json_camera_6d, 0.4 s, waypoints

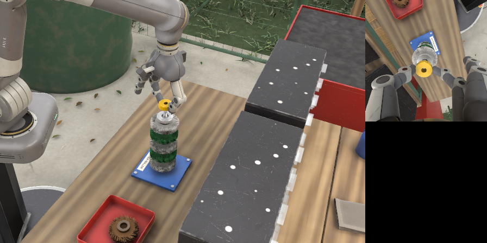R -53 -61 1196, -7 76 64, -64 -53 56, 35, tips 0 -36 175, 30 97 176, 0 23 176, -30 95 176. Camera 1012, 7 -77 -64
{"arm": {"position": [-0.053, -0.061, 1.196], "rotation": [-0.769, 0.369, -0.522, -0.635, -0.529, 0.563], "gripper": 0.035, "thumb": [0.000, -0.036, 0.175], "index": [0.030, 0.097, 0.176], "middle": [0.000, 0.023, 0.176], "ring": [-0.030, 0.095, 0.176]}}

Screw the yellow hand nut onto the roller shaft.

{"arm": {"position": [-0.052, -0.058, 1.196], "rotation": [-0.766, 0.368, -0.526, -0.639, -0.522, 0.565], "gripper": 0.020, "thumb": [0.000, -0.012, 0.168], "index": [0.030, 0.097, 0.176], "middle": [0.000, -0.012, 0.160], "ring": [-0.030, 0.094, 0.176]}}
